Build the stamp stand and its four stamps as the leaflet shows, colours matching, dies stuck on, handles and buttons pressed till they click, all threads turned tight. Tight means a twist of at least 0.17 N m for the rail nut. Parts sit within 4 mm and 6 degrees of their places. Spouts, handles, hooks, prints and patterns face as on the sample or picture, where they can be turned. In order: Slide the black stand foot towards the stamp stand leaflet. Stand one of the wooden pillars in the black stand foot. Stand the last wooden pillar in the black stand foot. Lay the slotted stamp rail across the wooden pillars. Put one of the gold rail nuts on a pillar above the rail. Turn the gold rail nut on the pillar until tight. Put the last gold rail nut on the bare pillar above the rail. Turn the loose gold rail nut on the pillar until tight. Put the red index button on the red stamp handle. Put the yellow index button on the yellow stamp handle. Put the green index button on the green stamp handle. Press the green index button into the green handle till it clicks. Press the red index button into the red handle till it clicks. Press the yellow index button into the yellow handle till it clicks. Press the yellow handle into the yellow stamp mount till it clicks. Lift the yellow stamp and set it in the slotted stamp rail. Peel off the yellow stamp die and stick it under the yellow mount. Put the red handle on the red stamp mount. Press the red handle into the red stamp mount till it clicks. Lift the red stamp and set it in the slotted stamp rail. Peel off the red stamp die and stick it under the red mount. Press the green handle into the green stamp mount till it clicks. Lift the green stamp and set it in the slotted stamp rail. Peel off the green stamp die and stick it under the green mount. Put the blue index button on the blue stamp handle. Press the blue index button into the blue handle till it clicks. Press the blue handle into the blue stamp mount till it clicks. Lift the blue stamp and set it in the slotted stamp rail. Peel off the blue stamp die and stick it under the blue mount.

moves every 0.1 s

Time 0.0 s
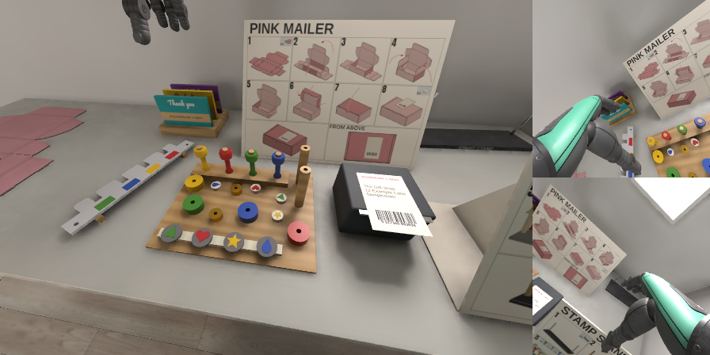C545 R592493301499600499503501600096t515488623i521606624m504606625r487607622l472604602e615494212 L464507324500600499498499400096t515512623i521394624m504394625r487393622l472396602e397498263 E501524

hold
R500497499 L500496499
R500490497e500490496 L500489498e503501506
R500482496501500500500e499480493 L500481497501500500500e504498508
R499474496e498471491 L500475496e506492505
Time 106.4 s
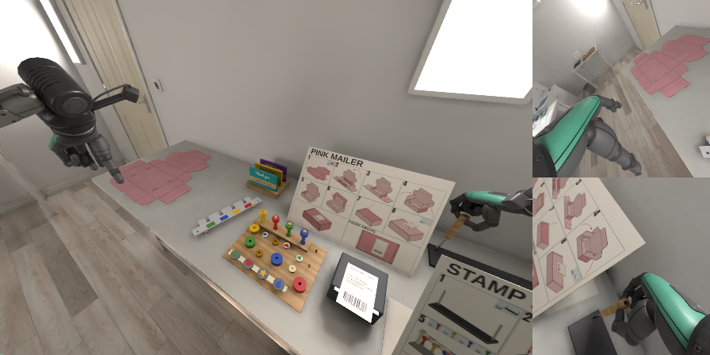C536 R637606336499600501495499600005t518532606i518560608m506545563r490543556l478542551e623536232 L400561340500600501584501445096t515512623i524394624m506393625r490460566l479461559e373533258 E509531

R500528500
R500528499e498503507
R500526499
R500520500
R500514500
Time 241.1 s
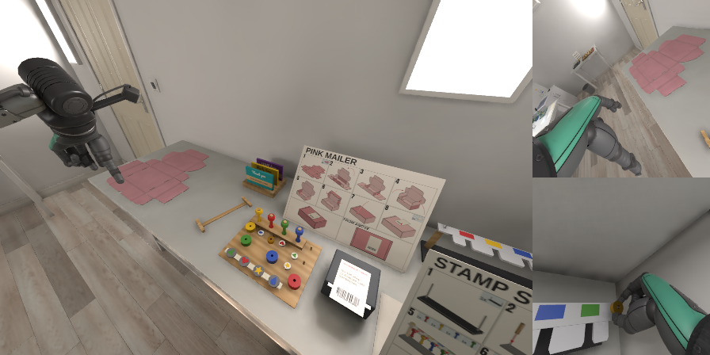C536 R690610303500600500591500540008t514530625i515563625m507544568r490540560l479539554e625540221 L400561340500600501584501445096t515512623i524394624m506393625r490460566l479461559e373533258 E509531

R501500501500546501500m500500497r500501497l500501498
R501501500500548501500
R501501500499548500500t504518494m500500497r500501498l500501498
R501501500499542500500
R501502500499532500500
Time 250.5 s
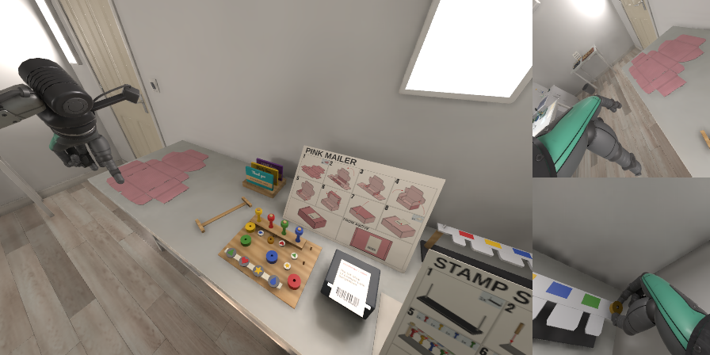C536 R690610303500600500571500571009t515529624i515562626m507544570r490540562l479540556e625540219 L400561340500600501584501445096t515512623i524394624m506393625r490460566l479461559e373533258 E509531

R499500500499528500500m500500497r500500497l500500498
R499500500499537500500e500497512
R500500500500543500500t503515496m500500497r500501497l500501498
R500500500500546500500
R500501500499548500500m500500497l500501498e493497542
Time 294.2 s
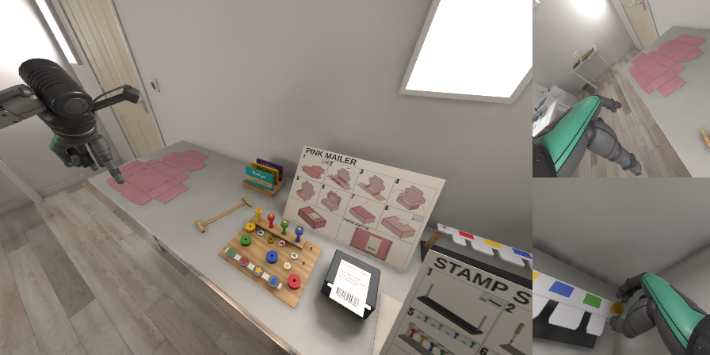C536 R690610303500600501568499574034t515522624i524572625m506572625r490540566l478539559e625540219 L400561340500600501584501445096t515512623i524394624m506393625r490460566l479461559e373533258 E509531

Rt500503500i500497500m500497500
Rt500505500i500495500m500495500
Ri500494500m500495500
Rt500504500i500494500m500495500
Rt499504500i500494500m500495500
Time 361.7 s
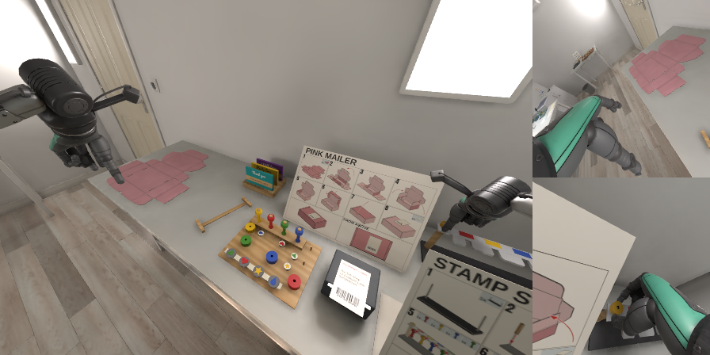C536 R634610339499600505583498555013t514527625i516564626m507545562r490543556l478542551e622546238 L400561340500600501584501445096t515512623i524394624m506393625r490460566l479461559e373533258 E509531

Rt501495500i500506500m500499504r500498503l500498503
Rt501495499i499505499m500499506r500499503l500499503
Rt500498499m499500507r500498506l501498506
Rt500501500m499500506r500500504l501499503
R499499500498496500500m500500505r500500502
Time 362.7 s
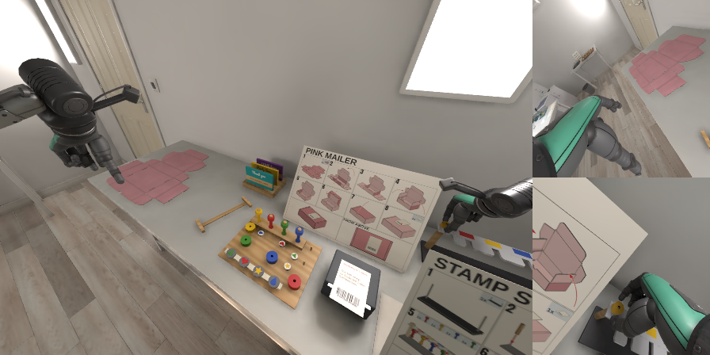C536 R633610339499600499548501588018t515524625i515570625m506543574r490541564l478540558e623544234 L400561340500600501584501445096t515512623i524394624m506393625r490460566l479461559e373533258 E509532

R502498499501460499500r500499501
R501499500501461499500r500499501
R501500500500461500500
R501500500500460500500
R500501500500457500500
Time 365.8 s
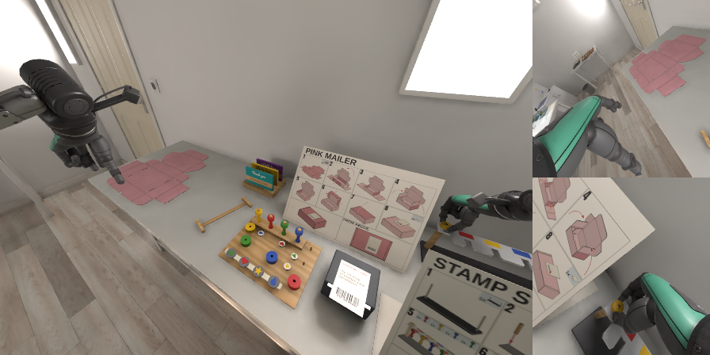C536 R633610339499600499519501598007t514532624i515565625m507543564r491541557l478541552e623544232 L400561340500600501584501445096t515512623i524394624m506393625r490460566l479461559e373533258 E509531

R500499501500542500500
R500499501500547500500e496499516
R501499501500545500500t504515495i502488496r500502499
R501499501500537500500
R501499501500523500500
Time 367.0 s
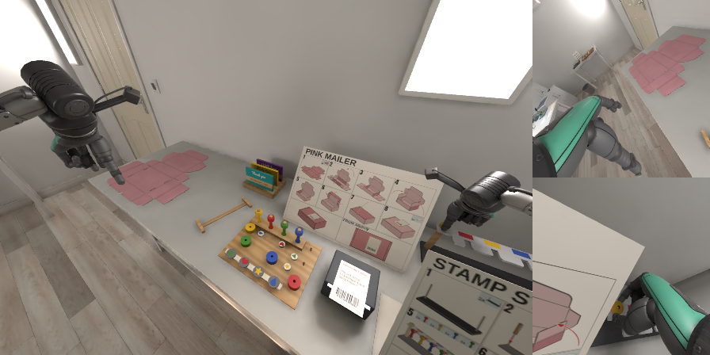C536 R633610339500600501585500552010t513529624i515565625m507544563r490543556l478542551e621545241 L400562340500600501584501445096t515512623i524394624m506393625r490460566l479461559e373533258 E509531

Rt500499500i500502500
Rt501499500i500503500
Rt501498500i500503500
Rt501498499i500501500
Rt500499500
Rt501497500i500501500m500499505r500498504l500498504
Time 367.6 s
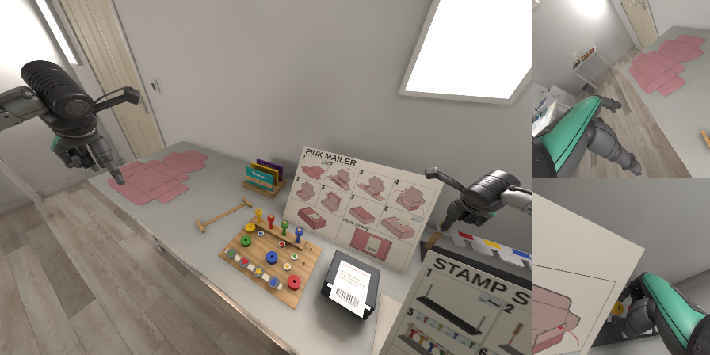C536 R633610339499600500585500552015t514526624i515568625m507544563r490543556l478542551e620545241 L400562340500600501584501445096t515512623i524394624m506393625r490460566l479461559e373533258 E509531

R500500500500498500500m500499506r500499503l500499503
R500500500500492500500i500502501m500500506r500498506l501498506
R500499499500483500500m500500506r500499504l500500503
R500499499500468500500m500500502r500500504l500500503
R500499499500456499500m500500502r500500502l500500502
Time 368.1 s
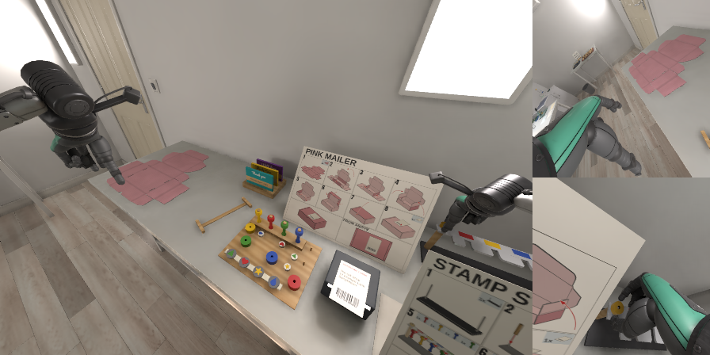C536 R633610339499600499569501572018t515524624i515570626m507543571r490541563l478540557e622545237 L400562340500600501584501445096t515512623i524394624m506393625r490460566l479461559e373533258 E509531

R501499500501455499500m500500502r500500502
R501499500501458500500r500500502
R501499500501460500500m499500502r500500502l501500501
R501499501501461500500r500499501
R501500501500461500500m500500501r500499501l500499501
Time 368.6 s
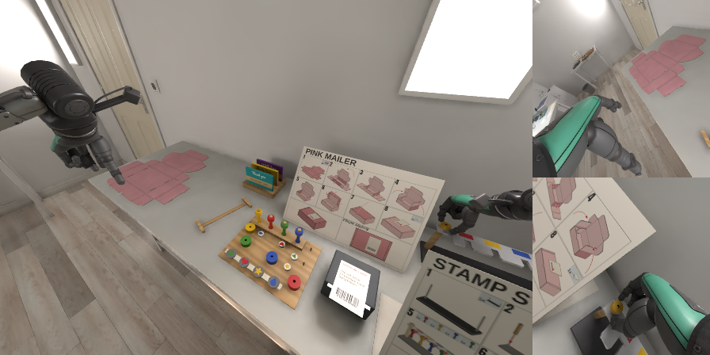C536 R633610339500600499500501600018t515523624i515570626m506543574r490541566l479540559e623545233 L400562340500600501584501445096t515512623i524394624m506393625r490460566l479461559e373533258 E509531

R501500500500459500500l500499501e494506522
R501500500500455500500
R500499500501458500500
R499500500501466500500
R500500500500479499500
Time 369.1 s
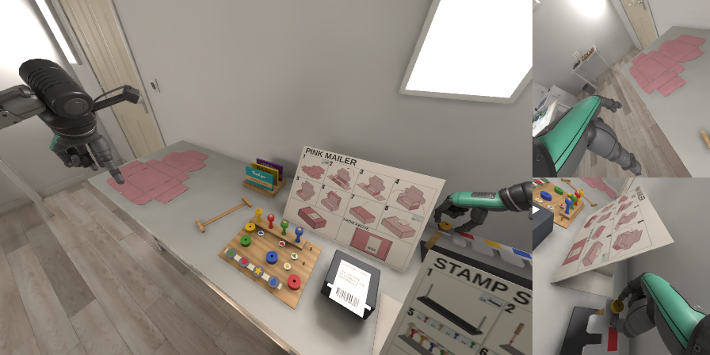C536 R633610339499600500435500576018t515523624i515570626m506543574r490540566l478539560e617549248 L400561340500600501584501445096t515512623i524394624m506393625r490460566l479461559e373533258 E509531

R500500500500490500500
hold
Ri499499500
Rt500504500i499494500
Ri500494500
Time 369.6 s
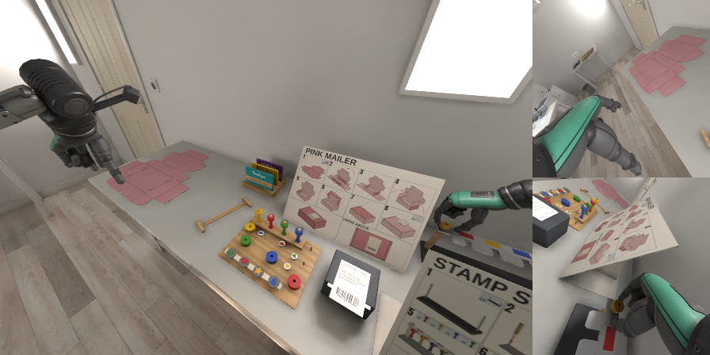C536 R633610339499600500428500570017t515524624i515569626m507543574r490540566l478539560e615549252 L400561340500600501584501445096t515512623i524394624m506393625r490460566l479461559e373533258 E509531

Rt500504500i500493499
Rt500504500i500499499
hold
Rt500503500
Rt500503500
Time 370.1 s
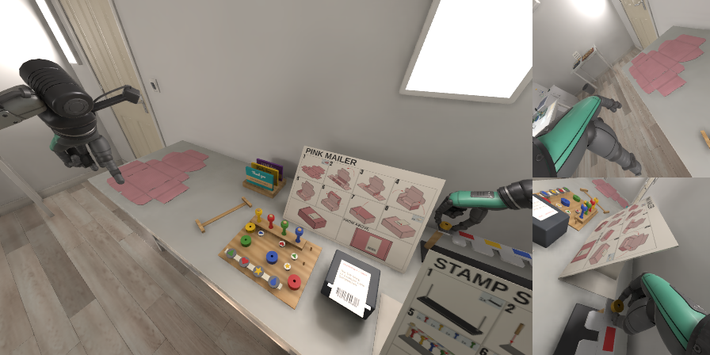C536 R633610339499600500428500570010t515530624i515567625m507543574r490540566l478539560e615549252 L400561340500600501584501445096t515512623i524394624m506393625r490460566l479461559e373533258 E509531

Rt500503500
Rt500501500i500499500
Rt500504499i501494499m500500499r500500499l500500499
Rt501508498i502490498m500500497r500500497l501500497
Rt501510497i502488497
R500499500500505499500t501510497m500500497r500500497l501501497
R500499499500511500500t501511497i502487497m500500497r500500497l501501497
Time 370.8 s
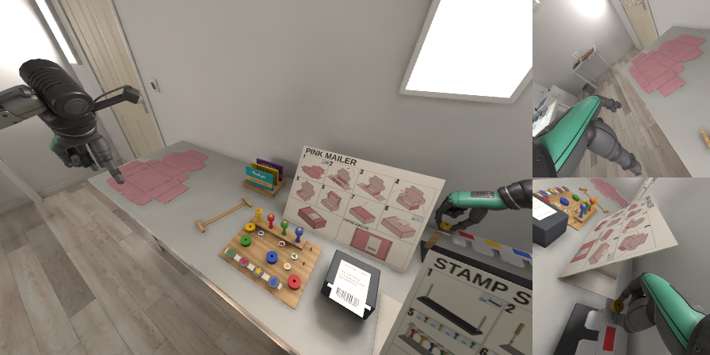C536 R633610339500600500430500572008t515532624i515566625m507543571r490540563l479539557e616549251 L400561340500600501584501445096t515512623i524394624m506393625r490460566l479461559e373533258 E509531

R500499499500524500500m500500497r500500497
R500499499500538500500t501512496i501487496m500500497r500500497l500500498
R499498499501544500500t502515495i501485495m500500497r500500497l500500498e515486461
R499498500501542501500m500500497l500500498
R500498501501539501500m500500497r500501498l500501498
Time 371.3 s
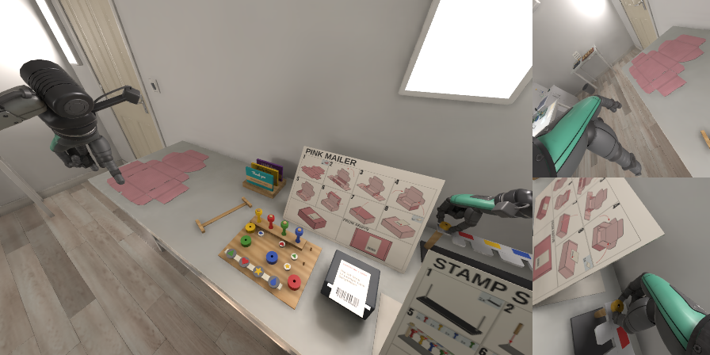C536 R633611339500600499484501599007t514532624i515565625m507544566r491540559l479540553e622545235 L400562340500600501584501445096t515512623i524394624m506393625r490460566l479461559e373533258 E509531

R499499501500539501500t503513496i502487497m500500497
R499498500500539501500t503512497i502490498m500501498r499501499
R499499501500540500500t503514496i502489497r499501499l500501499
R500499501500545500500t503515495i502487496m500501499
R500499501500547500500t504516495i502486496r500501499e495501520
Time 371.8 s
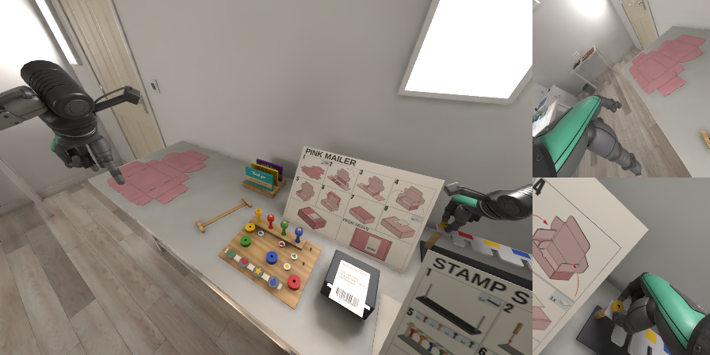C536 R633610339499600500554501584008t514531624i516565625m507545563r490541557l478542551e623544234 L400562340500600501584501445096t515512623i524394624m506393625r490460566l479461559e373533258 E509531

R500499501500541500500r500502499
R501499502500530500500i501487496
R501499501500516500500
R501499501
hold
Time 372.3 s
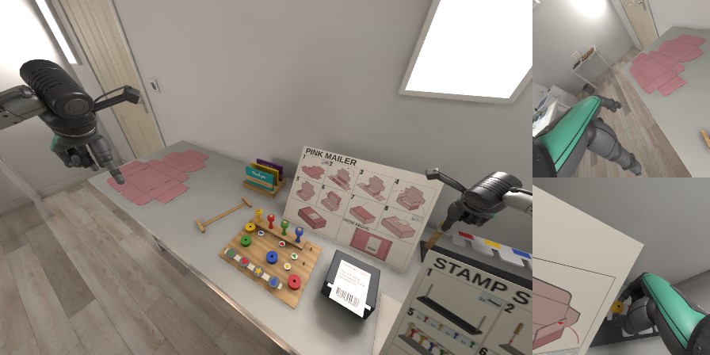C536 R633610339500600501585500553009t514531624i515563625m507545563r490543556l478542551e621545241 L400561340500600501584501445096t515512623i524394624m506393625r490460566l479461559e373533258 E509531

R501499501499501500500
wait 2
Rt504512497i501492498
Rt501503499i500498499
Rt500499500i500501500
Rt500499500i500501500
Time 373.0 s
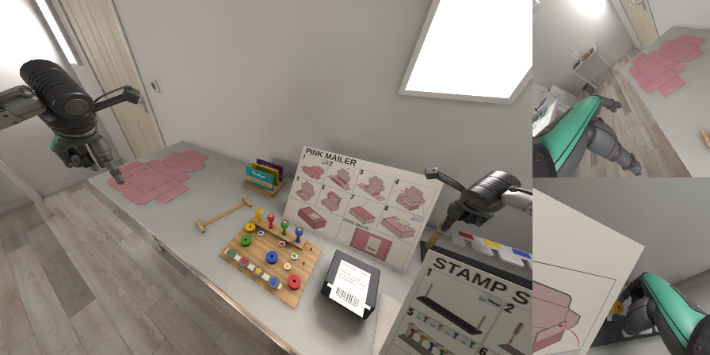C536 R633610339500600501585500552011t513528625i515564625m507545563r490543556l478542551e621545241 L400561340500600501584501445096t515512623i524394624m506393625r490460566l479461559e373533258 E509531

Rt501499500i500502500
Rt501499500i500503500
Rt501495499i500505500m500500502r500499502l500499501
Rm500499506r500498504l500498504
Rt501497500r500499503l500499503
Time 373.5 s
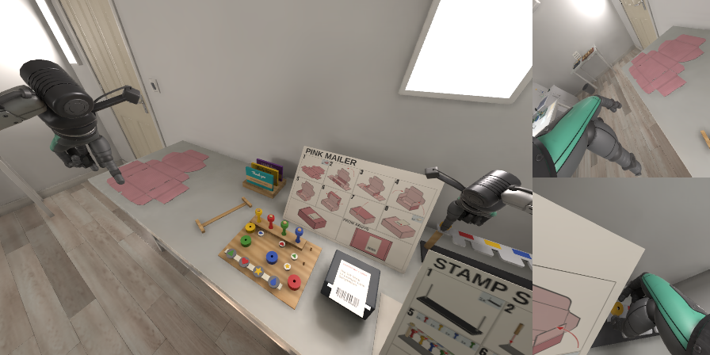C536 R633610339500600500585500552018t514524624i515569625m507544565r490542558l478541552e620545241 L400561340500600501584501445096t515512623i524394624m506393625r490460566l479461559e373533258 E509531

Rt501500500m499500506r500499506l501499505
R500500499500498500500m499500506
R500500500500492500500r500499505l500500503
R500500500500483500500r500500502l500500502
R500499500500468500500r500500502l500500502
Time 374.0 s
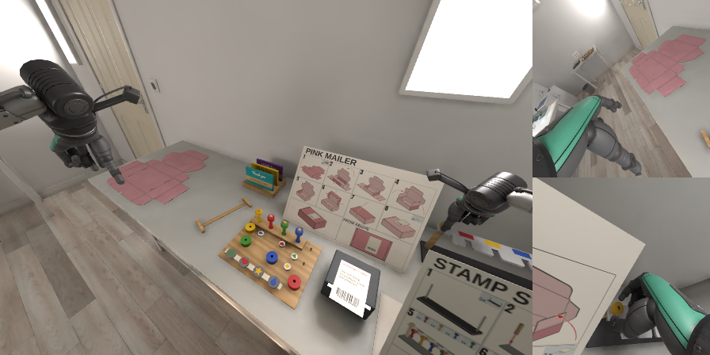C536 R633610339500600500578500562018t515523624i515570625m506544573r490540565l478540558e621544239 L400562340500600501584501445096t515512623i524394624m506393625r490460566l479461559e373533258 E509531

R500499499500457500500m500500501
R500499499501455499500
R501499500501459500500
R501499500501461500500
R501499500501462500500
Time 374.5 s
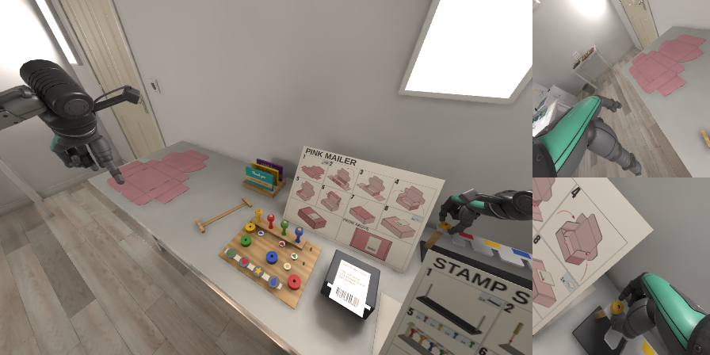C536 R633610339500600499515501599018t515523624i515570625m506543574r490540566l478540559e623544233 L400561340500600501584501445096t515512623i524394624m506393625r490460566l479461559e373533258 E509531

R501499500501462500500
R501500500500460499500e495505522
R500500500500457499500
R499499501500458500500
R499500501500465500500
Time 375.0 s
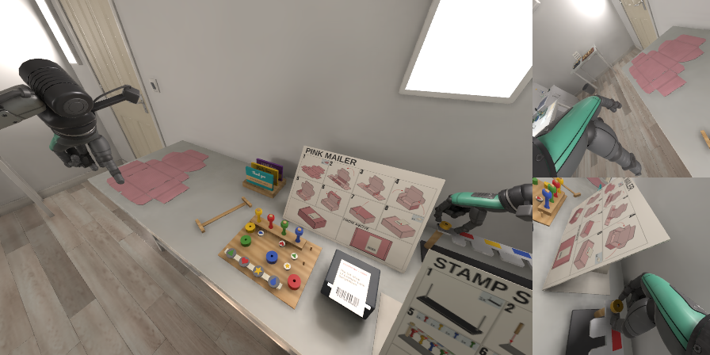C536 R633610339500600499446501584018t515523624i515570625m506543574r490540566l478540559e619547244 L400561340500600501584501445096t515512623i524394624m506393625r490460566l479461559e373533258 E509531

R500501500500476500500
R501500499500488500500
hold
hold
Rt500504500i500496500
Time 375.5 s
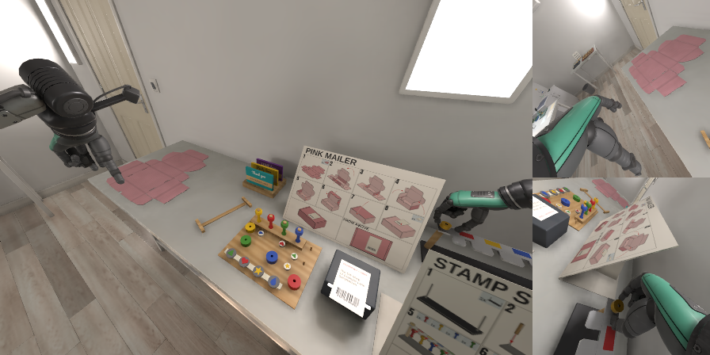C536 R633610339500600500428500570018t515523624i515570625m506543574r490540566l478540559e615549252 L400561340500600501584501445096t515512623i524394624m506393625r490460566l479461559e373533258 E509531

hold
Rt500504500i500496500
R500500500t500503500i500501500
Rt500503500
Rt500503500
Rt500503500
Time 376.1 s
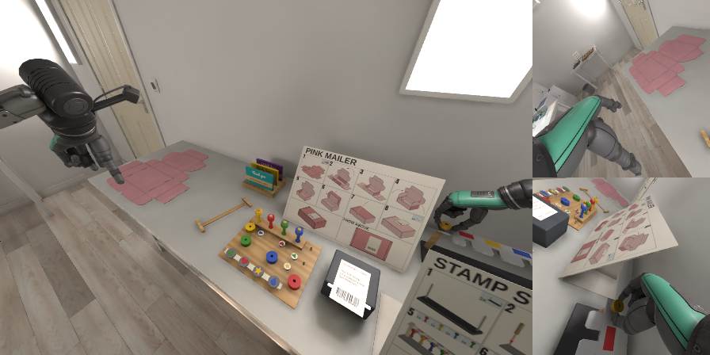C536 R633610339500600500429500570011t515530624i515569625m506544574r490540566l478540559e615549252 L400561340500600501584501445096t515512623i524394624m506393625r490460566l479461559e373533258 E509531

Rt500503500
Rt500503500
Rt500501500i500497500
Rt501507498i501491498m500500498r500500498l501500499
Rt501512496i501486497m500500497r500500497l501500497
R500500500500503500500i501488497m500500497r500500497
R499499500500510500500t501513496i502487497m500500497r500500497l501500498
R500499500500521500500i502488497m500500497r500500497l500500498
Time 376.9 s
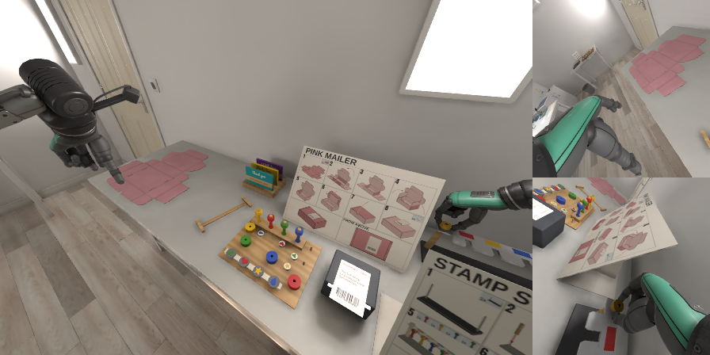C536 R633610339500600499433500574008t515532624i516566625m506544571r490540563l479540556e616549250 L400561340500600501584501445096t515512623i524394624m506393625r490460566l479461559e373533258 E509531

R500499500500535500500m500500497r500500497l500500498
R500499499501543500500t502514496m500500497r500500497l500500498
R499498499501543500500t502510497i500493498m500500497r500501497l500501498e511486469
R499498500501540501500t502511497i500491498m500500497l500501498
R499499501501539501500t503512496i501489497m500500497r500501498l500501498
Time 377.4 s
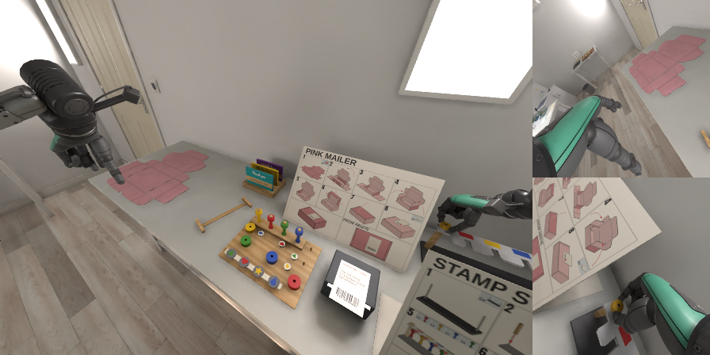C536 R633610339500600499496501600007t514533624i516566625m506544566r490541558l479541553e623544234 L400561340500600501584501445096t515512623i524394624m506393625r490460566l479461559e373533258 E509531

R499499501500538501500t503511497i501491498r500501498l500501498
R499499501500539501500t503514496i501489497m500501498
R499499502500543501500t503515495i501488496r499501499
R500499502500547500500t504516495r499501499
R500499502500542500500e494500523
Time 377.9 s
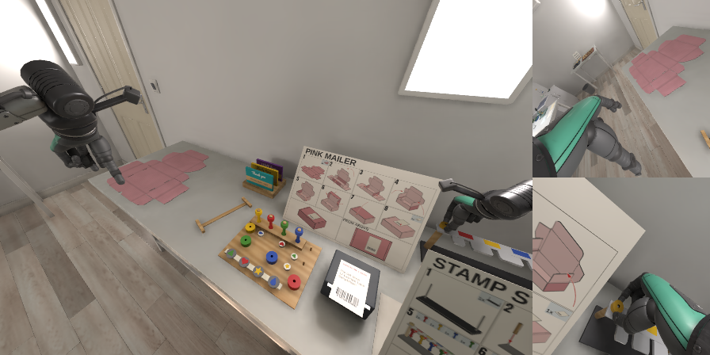C536 R633610339499600500564501577008t514532624i515565625m506545563r490542556l478542551e622544236 L400562340500600501584501445096t515512623i524394624m506393625r490460566l479461559e373533258 E509531

R501499502500533500500t505515495i502489497
R501499502499520500500
R501499501499509499500
R501499501
Rt505517495i501491498r500501500
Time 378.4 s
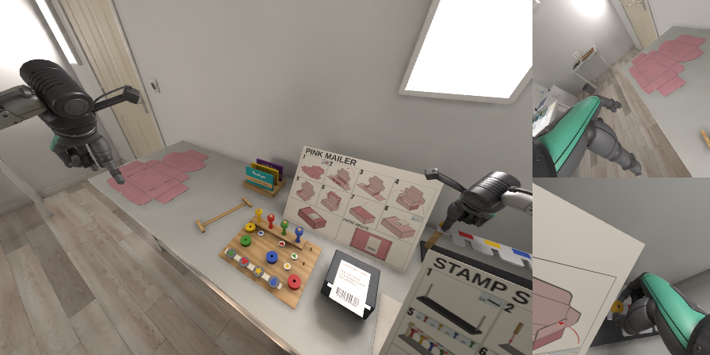C536 R633610339500600501585500553008t514531624i516564625m506545563r490543556l478542551e621544241 L400561340500600501584501445096t515512623i524394624m506393625r490460566l479461559e373533258 E509531

Rt505515496i501492498
Rt502506499i500497499r500500499
Rt500499500i500500499r500499500
Rt500499500i500501500
Rt500499499i500502500
Rt501499499i500503500
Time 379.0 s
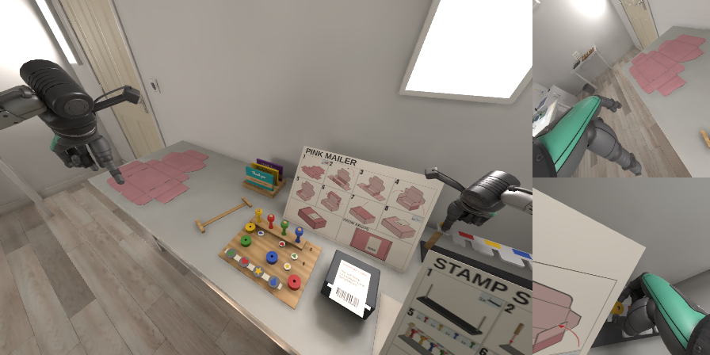C536 R633610339500600501585500552013t513528624i516566625m506545563r490542556l478542551e621544241 L400561340500600501584501445096t515512623i524394624m506393625r490460566l479461559e373533258 E509531

Rt501498500i500503500
Ri500501500
Ri500499500
R500500500500494500500t501497500i500500501m500499504r500500503l500499503
R500500500500486500500t501498500i500501501m500498507r500499504
R500500499500473500500i500502500m500498507r500498507l501498504
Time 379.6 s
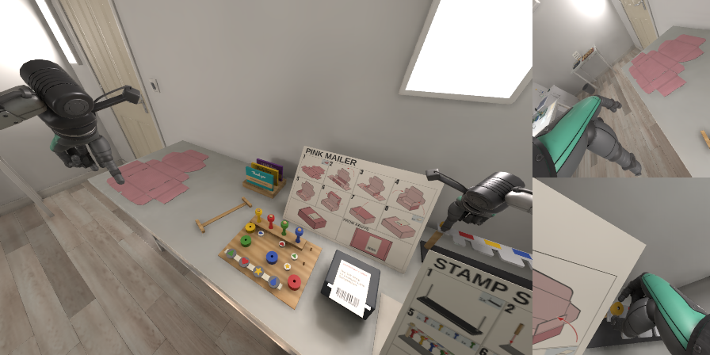C536 R633610339500600500580500560017t514524624i516568625m506543567r490542559l478541553e621543240 L400562340500600501584501445096t515512623i524394624m506393625r490460566l479461559e373533258 E509531

R500500499500459500500m500500503l501499504
R501499499500454500500m500500502r500500504
R501498500500457500500m500500502r500500502l500500503
R501499500501460500500r500500502
R501499500501461500500m500500502l500500502
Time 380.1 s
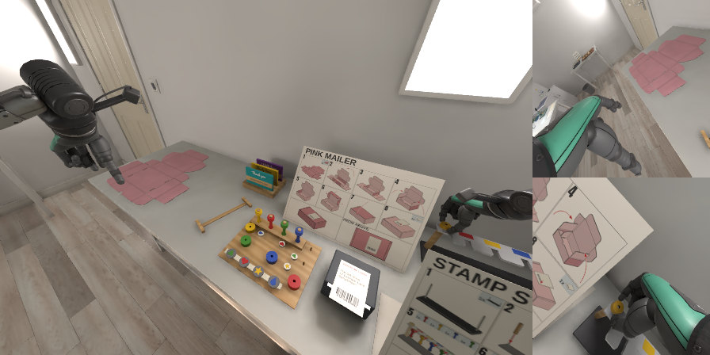C536 R633610339500600499518501598017t514524624i516570625m506542571r490540565l478539558e623543233 L400561340500600501584501445096t515512623i524394624m506393625r490460566l479461559e373533258 E509531

R501499500501461500500m500500502r500500501
R500500500500460500500m500501502
R500500500500457500500
R500500500500458500500m500501501e487508535
R500500501501464500500
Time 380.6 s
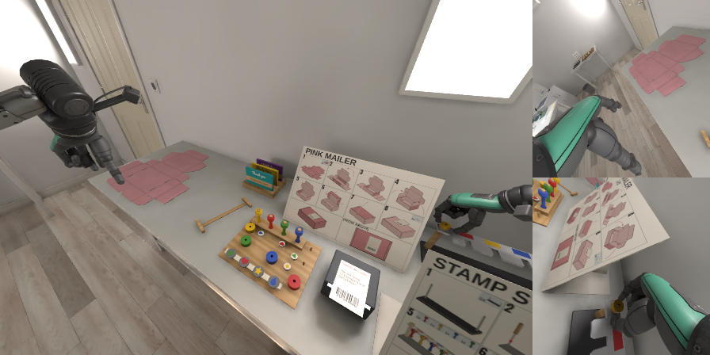C536 R633610339499600499448501585017t514524624i516570625m506543574r490540566l478539559e619547244 L400561340500600501584501445096t515512623i524394624m506393625r490460566l479461559e373533258 E509531

R500499501501473499500
R500500500500486499500
R500500499
R501500499500499500500
Rt500504500i499498500
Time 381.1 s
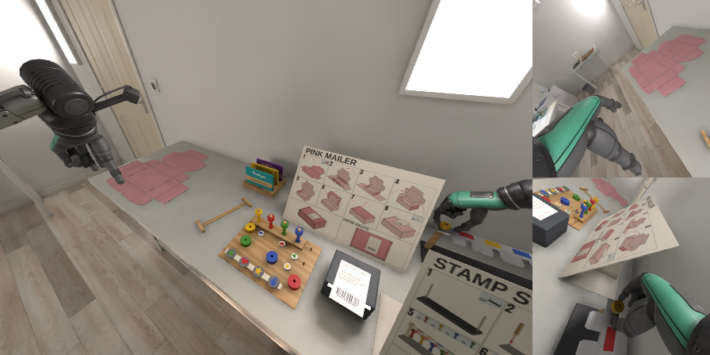C536 R633610339500600500428500570018t514524624i516570625m506543574r490540566l478539559e615549252 L400561340500600501584501445096t515512623i524394624m506393625r490460566l479461559e373533258 E509531

Rt500505500
Ri500497500
Rt500504500i500496500
Rt500504500
Ri500502500
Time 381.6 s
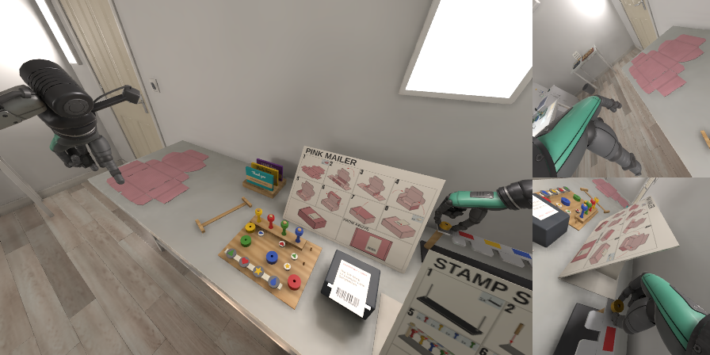C536 R633610339500600500428500570010t515530624i515567625m506543574r490540566l478539559e615549252 L400561340500600501584501445096t515512623i524394624m506393625r490460566l479461559e373533258 E509531

Rt501500500i500499500
Rt501504499i501494499r500500499
Rt501506498i501492498m500500497r500500497l501500497
hold
R500499499500502500500t501506498i501493498m500500497r500500497
R500499499500509500500i501493499m500500497r500500497l500500498
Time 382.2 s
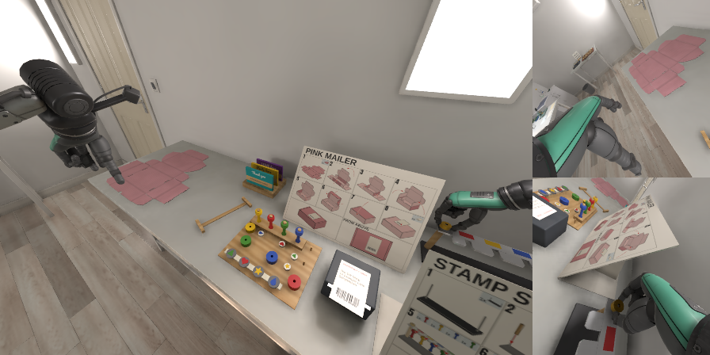C536 R633610339500600500430500572008t515531624i515566625m506544571r490540562l479539556e615549252 L400561340500600501584501445096t515512623i524394624m506393625r490460566l479461559e373533258 E509531

R500499499500518500500t501507499m500500497l500500498
R500499499500532500500m500500497r500500497l500501498
R500499499500543500500t501506499m500500497l501501498
R499498499501544501500t501507498m500500497r500501498l500501498e512486468
R499498500501540501500t502508498i501491498m500500497r500501498l500501498
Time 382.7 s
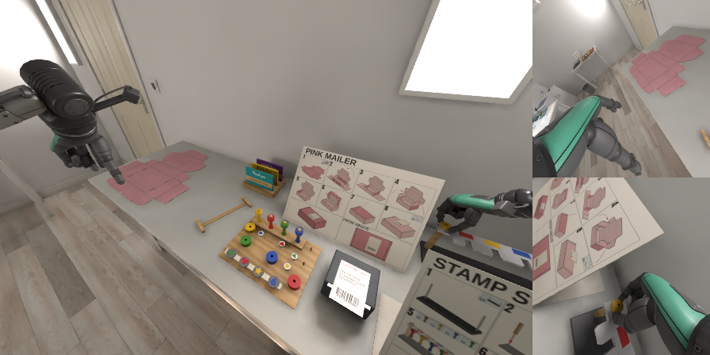C536 R633610339500600499486501599008t514532624i516566625m507544566r490540559l479541553e622545236 L400561340500600501584501445096t515512623i524394624m506393625r490460566l479461559e373534258 E509531

R498499501501539501500t502510497i501489497
R498499501500539501500t502512496i501488496m500501498r500501498l500501498
R499499501500539501500t503515495i501487496
R500499501500542500500t504515495r499501499
R500499501500548500500r499502499
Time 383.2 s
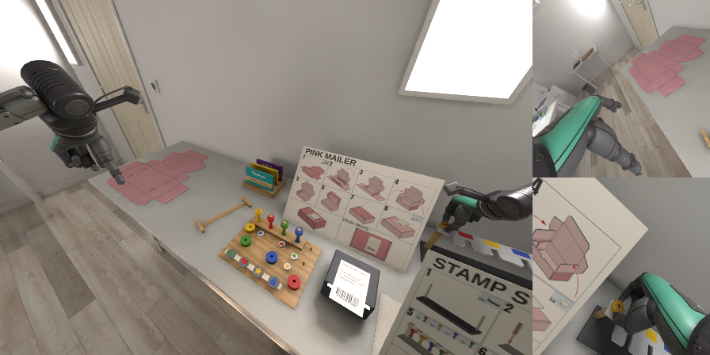C536 R633611339499600500555501584008t514532624i515565625m507545563r490542556l478542551e623543234 L400562340500600501584501445096t515512623i524394624m506393625r490460566l479461559e373533258 E509531

R500499501500544500500
R501499502500535500500
R501499502500522500500
R501499501
Rt506516496i502489497
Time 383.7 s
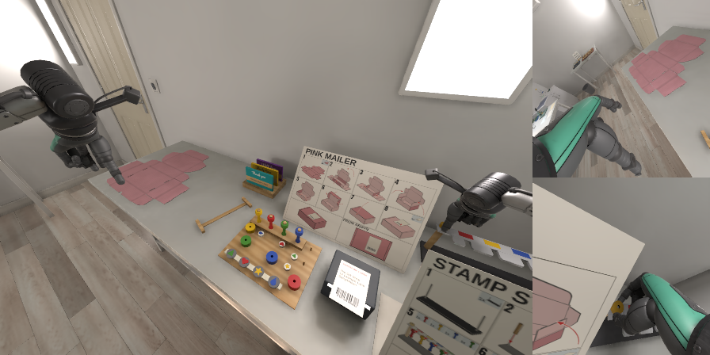C536 R633611339500600501585500553008t513531624i515564625m507545563r490543556l478542551e621544241 L400562340500600501584501445096t515512623i524394624m506393625r490460566l479461559e373533258 E509531

hold
Rt505515496i501490497
Rt502507498i500496499
Rt499500500i500501500
Rt500499500i500501500
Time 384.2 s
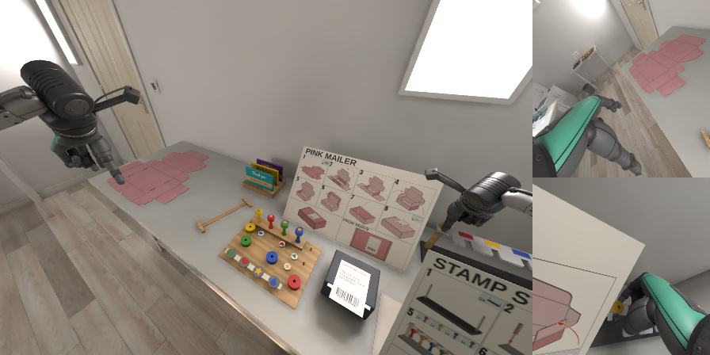C536 R633610339500600501585500553011t512529625i515565625m507545563r490543556l478542551e621544241 L400562340500600501584501445096t515512623i524394624m506393625r490460566l479461559e373533258 E509531

Rt500499500i500502500
Rt501499499i500502500
Rt501497499i500504500
Ri500502500
hold
Rt501498500m500499504r500499502l500499501
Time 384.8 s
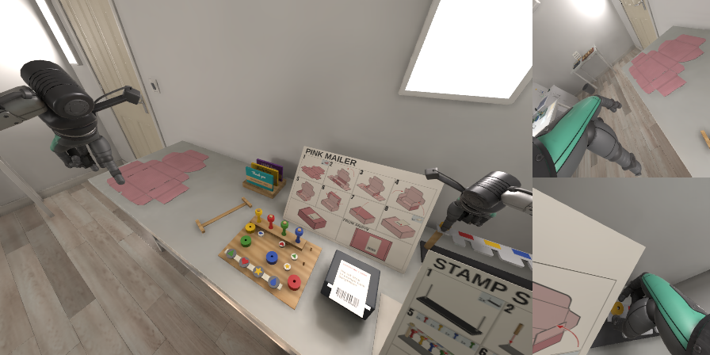C536 R633610339500600501585500553016t513525624i515568625m507545563r490543556l478542551e621544241 L400562340500600501584501445096t515512623i524394624m506393625r490460566l479461559e373533258 E509531

Ri500501500m500499507r500498506l501498505
R500500500500495500500m500499507r500499504l500498504
R500499500500488500500t501499501m500500506r501497504l501499506
R500499499499474500500m500500504r500498504
R500500499500459500500i500501500l501499504
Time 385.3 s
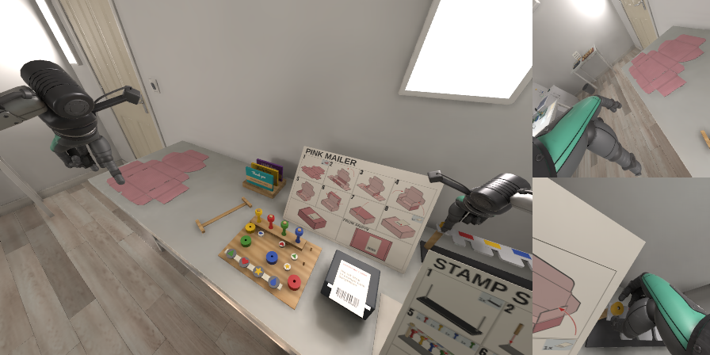C536 R633610339499600500573501568018t514523624i515570625m507543572r490539563l479540558e622544238 L400562340500600501584501445096t515512623i524394624m506393625r490460566l479461559e373533258 E509531

R501500499500454499500m500500502r500500502l500500502
R501499499501456499500r500501502l500500501
R501499500501459500500
R501499500501461500500
R501499501501461500500
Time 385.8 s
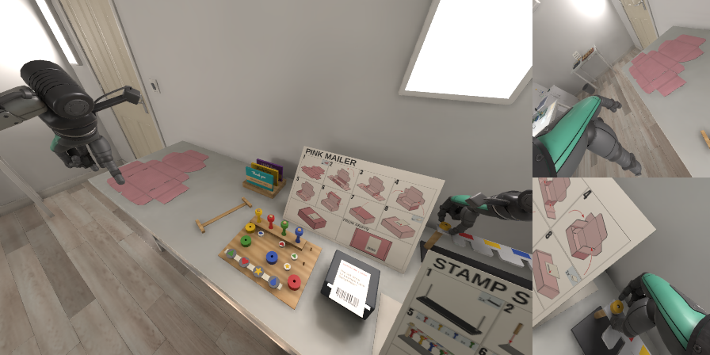C536 R633611339500600499505501600018t514523625i515571625m507543574r490540566l479539560e623544233 L400562340500600501584501445096t515512623i524394624m506393625r490460566l479461559e373533258 E509531

R501500500500460500500
R501500500500456500500
R500500500500456500500
R499500501500462500500
R499500500500472499500
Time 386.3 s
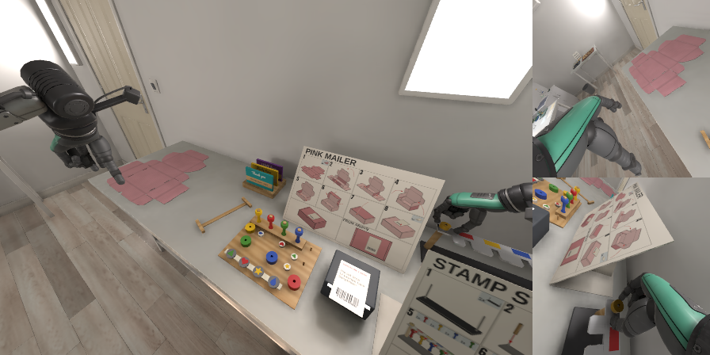C536 R633610339499600499437500577018t515523625i515571625m507543574r490540566l479539560e617549248 L400562340500600501584501445096t515512623i524394624m506393625r490460566l479461559e373533258 E509531

R500500500500485499500
hold
R501499499500500500500
Rt501505500i500498501
Rt501506500i500497501
